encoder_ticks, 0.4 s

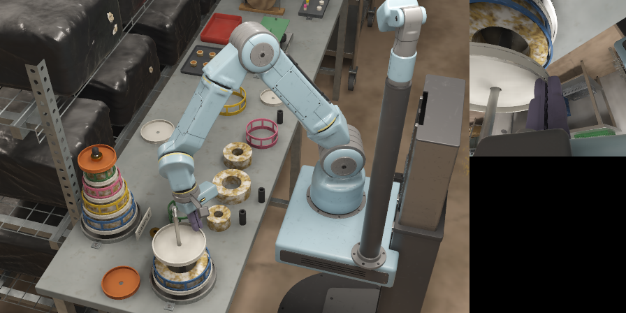R joints -17 29 23 117 -5 50 49, 369 285 148, -26 16 -95, -50 -87 0, 1. Torso joints 515. Base. Camera -85 1289 1382, 24 -70 -68, -95 -30 -3
1851,2377,2314,3377,1991,2618,2607,1,515,0,0,2048

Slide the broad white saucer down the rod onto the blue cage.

1838,2434,2299,3397,2007,2528,2622,0,515,0,0,2048
